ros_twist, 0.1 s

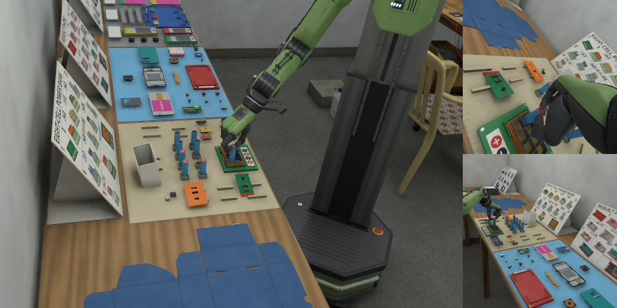R 501 -355 64, 0 -11 -99, 92 -39 4, 7, tips 18 31 106, 18 62 108, 7 45 63, -10 42 56. Base. Camera 1647 34 922, -77 -26 -59, -39 92 10

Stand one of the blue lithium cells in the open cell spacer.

twist: {linear: {x: 0.000, y: 0.000, z: 0.000}, angular: {x: 0.00, y: 0.00, z: 0.00}}
gripper: {position: 0.011}
thumb: {thumb_x: 0.000, thumb_y: 0.000, thumb_z: 0.000}
index: {index_x: 0.000, index_y: 0.000, index_z: 0.000}
middle: {middle_x: 0.000, middle_y: 0.000, middle_z: 0.000}
ring: {ring_x: 0.000, ring_y: 0.000, ring_z: 0.000}
cmd_vel: {linear: {x: 0.000, y: 0.000}, angular: {z: 0.00}}
